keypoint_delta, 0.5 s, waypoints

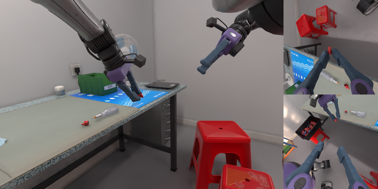R 195 57 537, -74 63 -23, 13 47 87, 41. L -27 141 536, 40 87 30, -20 40 -90, 10. Camera 272, -1 25 97, 100 5 0

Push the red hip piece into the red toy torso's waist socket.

R480514463468479558495492525 L538494476514484534500490518
